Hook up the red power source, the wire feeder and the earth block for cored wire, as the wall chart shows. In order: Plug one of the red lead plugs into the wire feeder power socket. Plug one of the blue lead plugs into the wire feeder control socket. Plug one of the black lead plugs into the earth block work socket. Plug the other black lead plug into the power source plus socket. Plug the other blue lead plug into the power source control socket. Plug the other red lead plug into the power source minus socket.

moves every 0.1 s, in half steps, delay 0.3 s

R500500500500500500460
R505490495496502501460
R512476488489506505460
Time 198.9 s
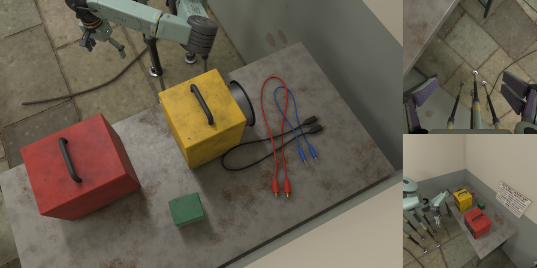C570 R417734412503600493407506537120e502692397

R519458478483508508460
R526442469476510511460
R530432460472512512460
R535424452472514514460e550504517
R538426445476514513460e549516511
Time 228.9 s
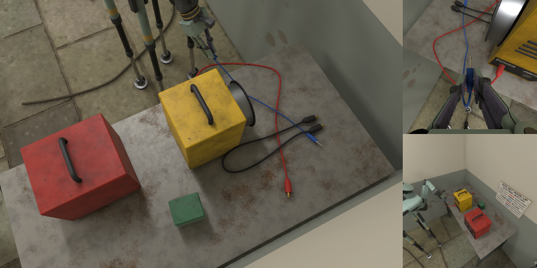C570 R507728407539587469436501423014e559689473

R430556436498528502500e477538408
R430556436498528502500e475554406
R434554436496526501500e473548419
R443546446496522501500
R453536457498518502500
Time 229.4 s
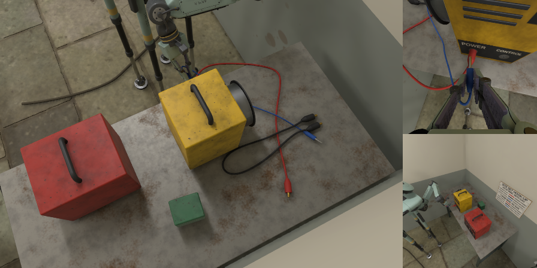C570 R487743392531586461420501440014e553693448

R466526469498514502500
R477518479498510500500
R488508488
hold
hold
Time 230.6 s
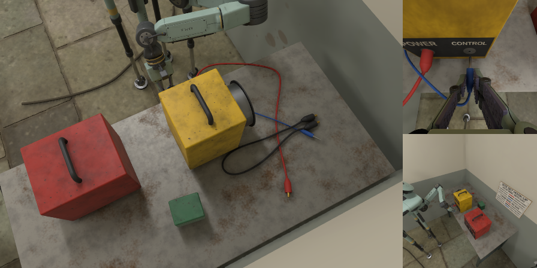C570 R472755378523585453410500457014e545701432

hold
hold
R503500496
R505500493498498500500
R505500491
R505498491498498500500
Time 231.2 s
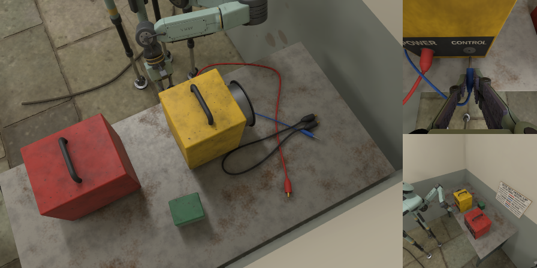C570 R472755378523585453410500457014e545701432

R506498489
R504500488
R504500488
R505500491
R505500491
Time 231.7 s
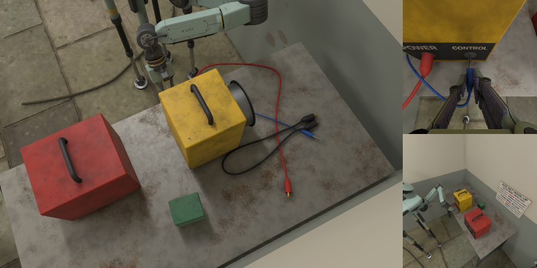C570 R474755376524585452410500456014e545701432

R506500487
R504498488
R504498488
R506498487
R506498487
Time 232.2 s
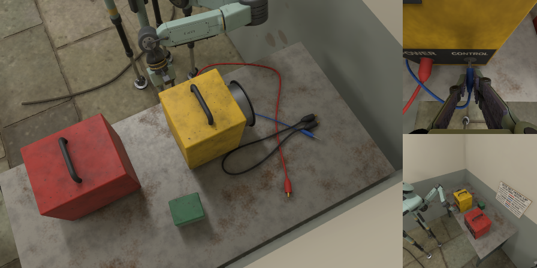C570 R475755373524585453410500456014e546701432

R506498487
R504498486
R506500485
R507500481
R509500479
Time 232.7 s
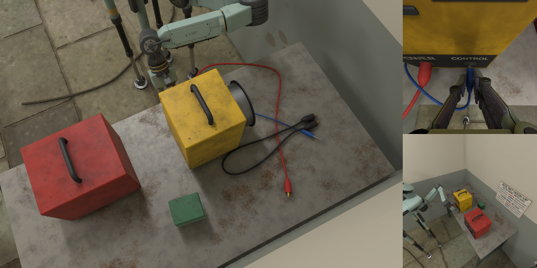C570 R476755371523585454410500456014e546702432

R509500479
R507500481
R507500481496500499500
R509500477
R512500473
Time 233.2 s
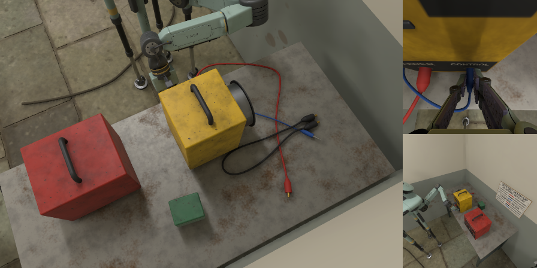C570 R477755368523586454410501456014e546702432

R500502498498500500500
hold
R500500498496500499500
hold
hold
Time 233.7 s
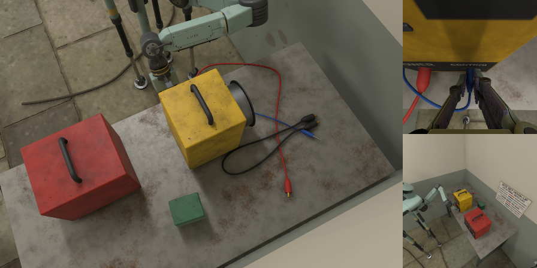C570 R477755368523586455410501455014e546703432

hold
R500498500494500499500
R497498504
hold
hold
R497498504500502500521
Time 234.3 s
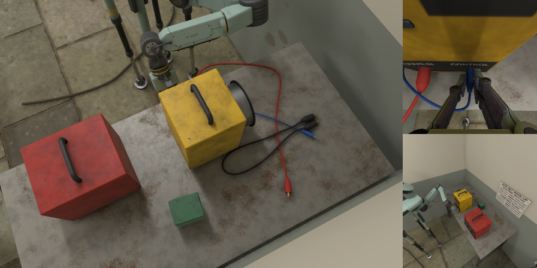C570 R477755368524585452411500455014e546702432

hold
hold
hold
hold
hold
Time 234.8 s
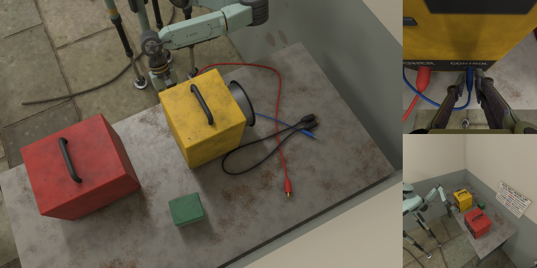C570 R477755369523584452410500456025e546702432

R500498502
R495482509
R493462523500498500500
R503446539500494500500
R519440549502490500500
R547446557502482502500
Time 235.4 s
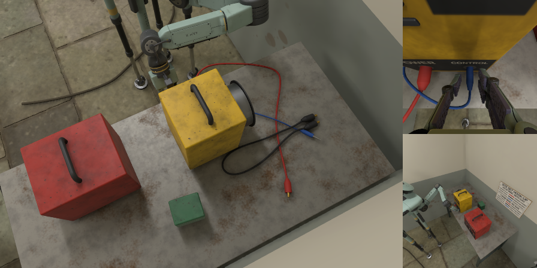C570 R477754369523584452410500456035e546701433

R572458561502476502500
R588468561500472502500e548502573
R591474555500470502500
R594478551502470502500
R598478548502470502500
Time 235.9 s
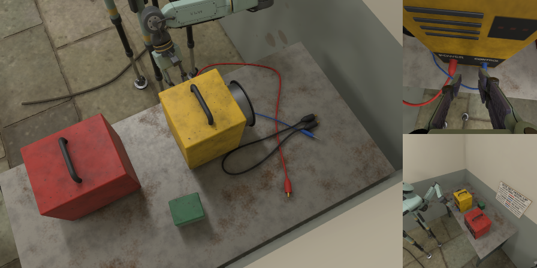C570 R485740383528585455416499446035e551695444

R602480538502468502500
R605480527500468502500e527516570
R607482513500468500500e516498575
R610484505502468500500e504480575
R610484495502468498500
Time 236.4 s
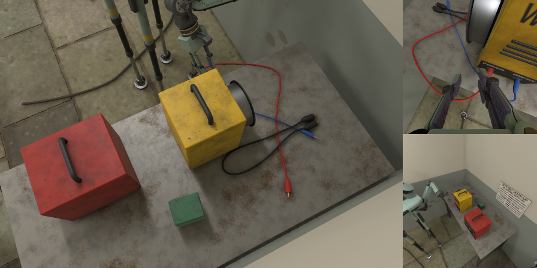C570 R510733396536586463434496425035e563698466

R607486487500470498500
R608488477500470498500
R605488474500472498500
R603492470500472498500
R604496466499470496500
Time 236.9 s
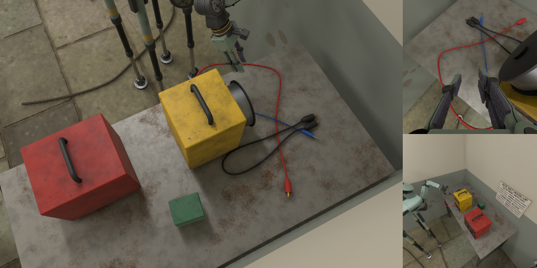C570 R538729397544586476457496410035e565697481

R603502458499468496500e497502465
R597508453501468496500e497506451
R590522446501466496500
R583532439501464496500
R568544431499464496500
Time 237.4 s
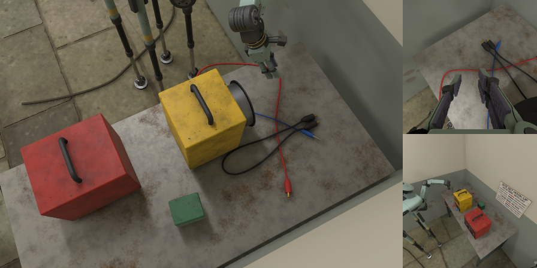C570 R566727388550586489484497401035e564696478

R557554425499464494500
R547560424499466494500
R540560427499466494500
R531552438501472494500
R526544447501478496500
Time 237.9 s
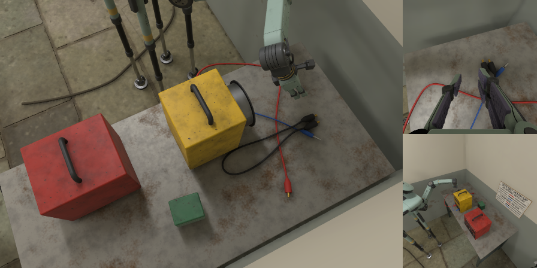C570 R587736372552585507516499401035e561700457

R518530460499486496500
R512520473499490496500
hold
R501504494
hold
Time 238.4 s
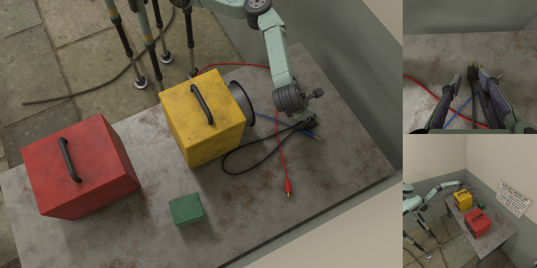C570 R595749358551584521540499408035e551710434

hold
hold
hold
R495510505500504500494
R490524511502508500500
R490540515502510500500
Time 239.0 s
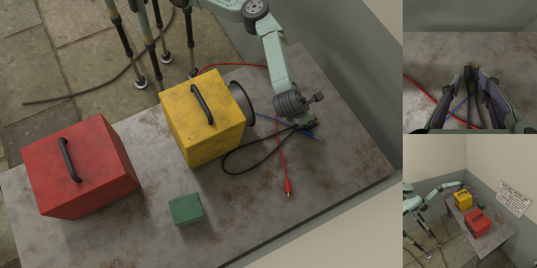C570 R596750356551583522541498409035e549711431

R490552513502508502500
R495550507500504502500
R498540502
R498526500500500500500
R500516500
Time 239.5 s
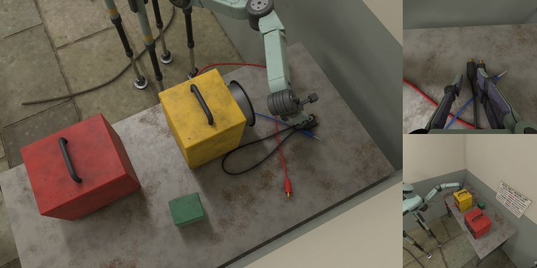C570 R594758358553583519536499407029e555713437

R504506501
R508502501
R514500502
R520500503
R524500503
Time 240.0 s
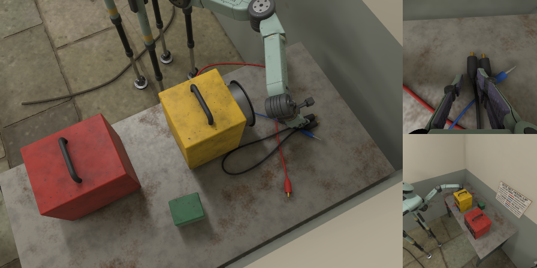C570 R594764359553583519535499406029e556716437

R524500503
R520500503
R514502502
R508504501
hold
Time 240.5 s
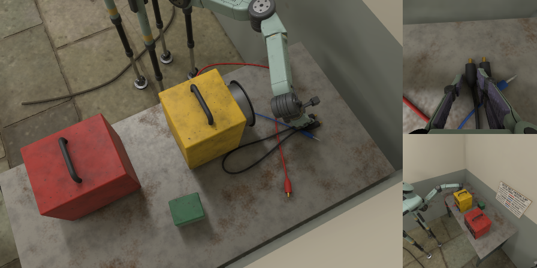C570 R598764359552583519535499406029e556716438

R502504500
hold
hold
hold
hold
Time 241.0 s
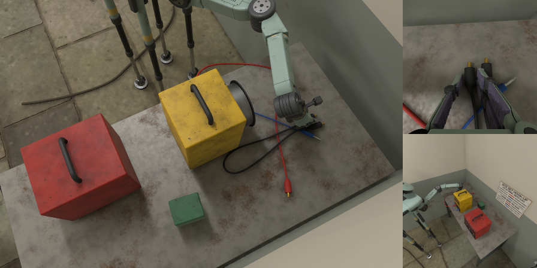C570 R601765360552583519535499406029e556717438

R500502500500500500470
hold
hold
hold
hold
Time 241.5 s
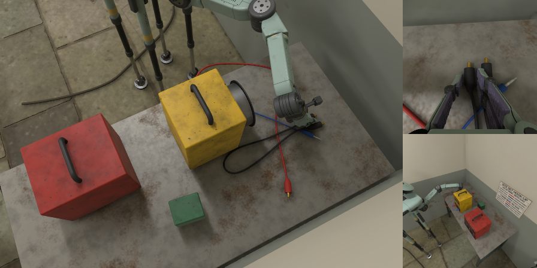C570 R601765360552583519535499406029e557717438

hold
R500498500
R500480500
R500456500
R500428498502506500500
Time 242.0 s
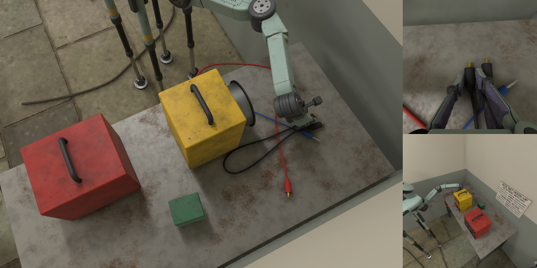C570 R601765360553583519535499406022e557717438

R503414496502516500500
R505412493504530499500
R508420489505544497500
R508430487505552497500
R508438487506552497500
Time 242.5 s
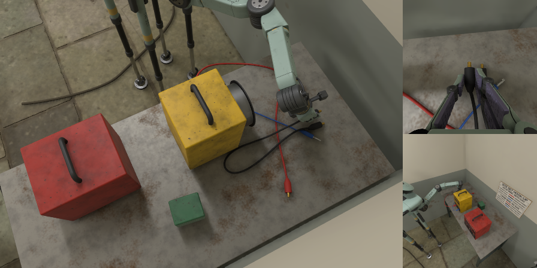C570 R601752359553583517530500405022e555710438

R508444485506552497500
R508450485505552497500
R508448485503552494500e517494541
R508448487505552495500e518508531
R508448485505552493500e515506524
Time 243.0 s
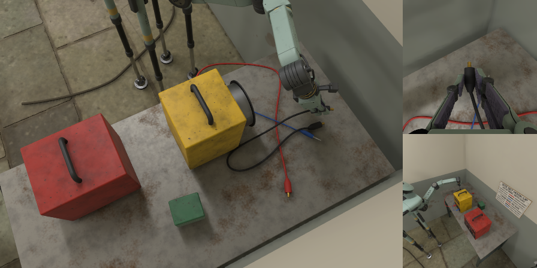C570 R603734356558581496487505401022e556701446

R508448483505552493500
R504446482505552493500
R503444480507552491500
R505442480508550489500
R503438476508552487500
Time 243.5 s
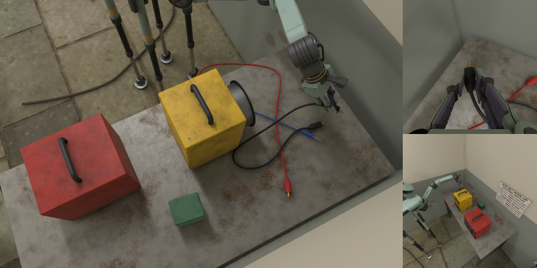C570 R605720352555579472443511419022e560700454

R502438474506550485500
R498436471506548483500
R498440473506544483500
R497444475506540485500
R501456480504532486500
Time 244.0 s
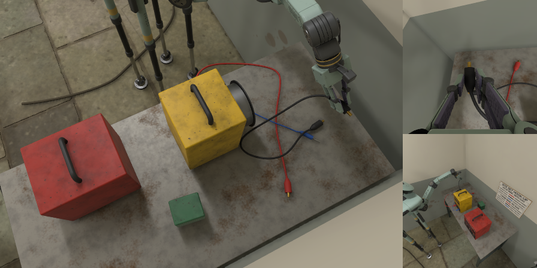C570 R606704346545576454414523455022e557697453

R500466484502526488500
R501482492501514492500
R501494496
hold
hold
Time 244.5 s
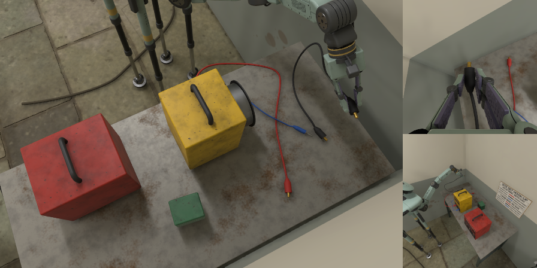C570 R605691340537573443408536486022e550693445

hold
B499499500
B498496500
B497492500
B496489500
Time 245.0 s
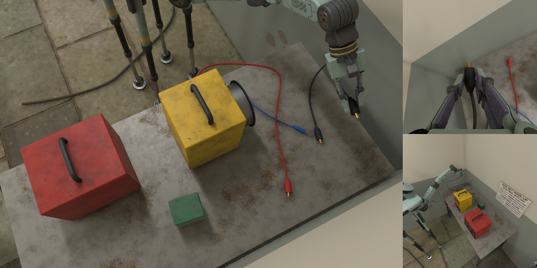C570 R606690340537573443408537488022e550693444

R498500500 B494486500
B493483500
B492480500
B490477500
B489474500
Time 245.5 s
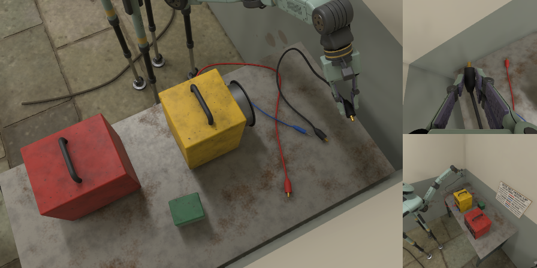C570 R601690337537573443408537488022e546693442

B488471500
B488469500
B487467500
B485465500
B484463500
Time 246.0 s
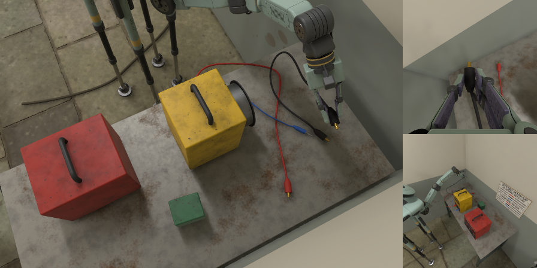C570 R589690331537573443408537488022e534693436

B484461500
B483458501
B483457501
B482455500
B482456500
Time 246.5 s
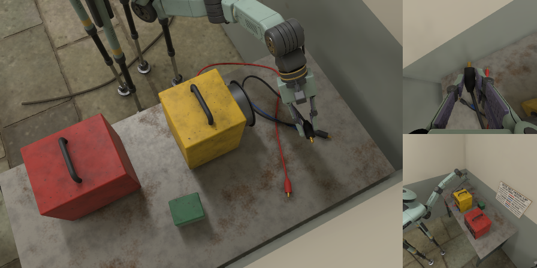C570 R571690321537573443408537488022e515693426

B481454500
B481453500
B481454500
B481453500
B481454500
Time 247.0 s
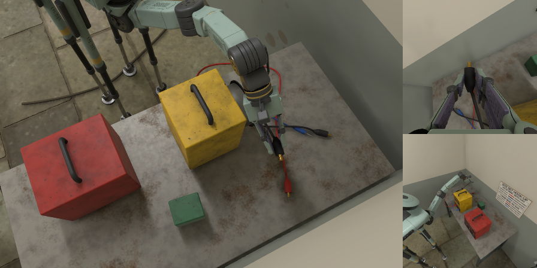C570 R549690309537573443408537488022e493693414

B481455500
B481455500
B482456500
B483457500
B483459500
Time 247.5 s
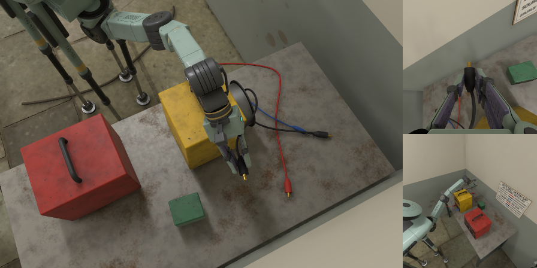C570 R527690298537573443408537488022e470693401

B483459501
B484462501
B485464500
B486466500
B487468500
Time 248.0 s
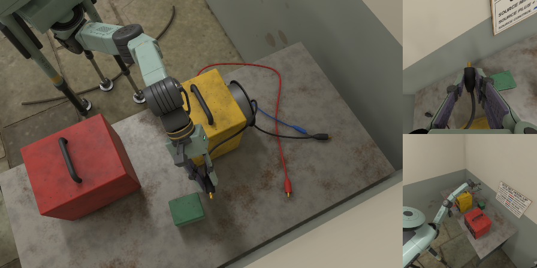C570 R504690285537573443408537488022e448693390

B488470500
B490474500
B491477500
B491479500
B492481500
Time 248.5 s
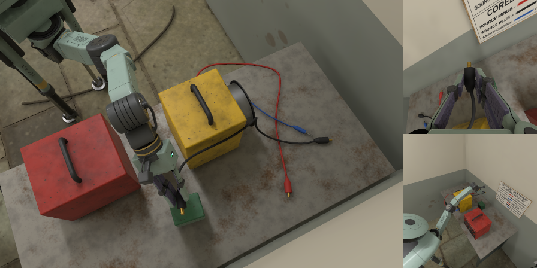C570 R487690276537573443408537488022e431693380

B494485500
B495488500
B496491500
B498495500
hold
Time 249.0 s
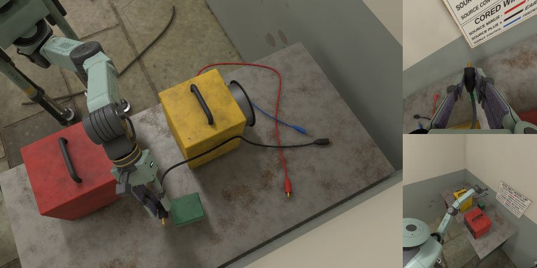C570 R476690270537573443408537488022e421693375

hold
hold
hold
hold
hold
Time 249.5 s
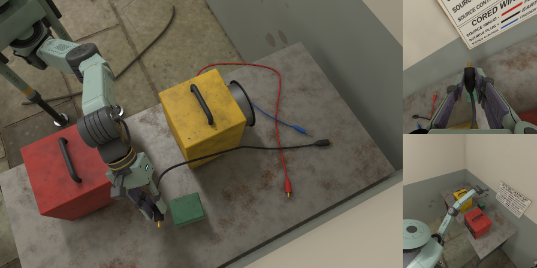C570 R475690269537573443408537488022e419693374

hold
hold
hold
hold
hold
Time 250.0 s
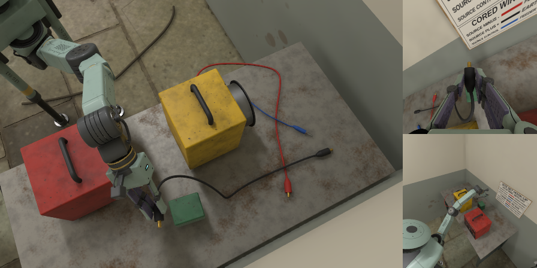C570 R474690269537573443408537488022e419693374

hold
hold
hold
hold
hold
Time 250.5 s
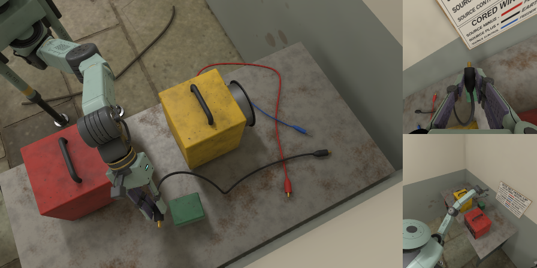C570 R474690269537573443408537488022e419693374

hold
hold
hold
hold
hold
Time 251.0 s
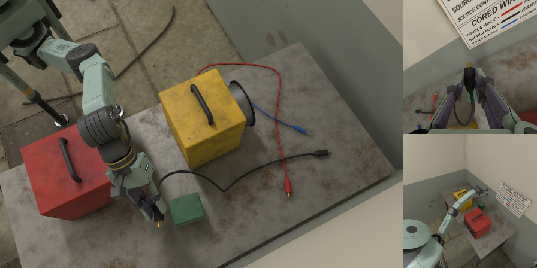C570 R474690269537573443408537488022e419693374

R502518514503498506500
R504542531504494513500
R506564545505492519500
R506578555507490521500
R503588563505488519500
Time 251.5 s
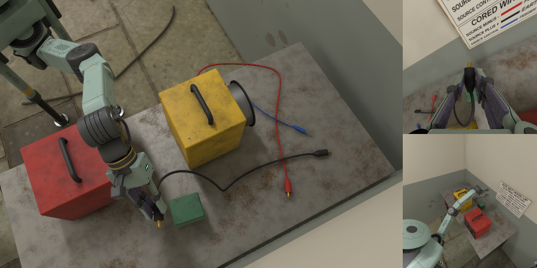C570 R474691270536574444408536488022e419693374

R501592565502484512500
R501594565501482504500
R501596565502480498500
R501600563503480496500
R502600557501482494500
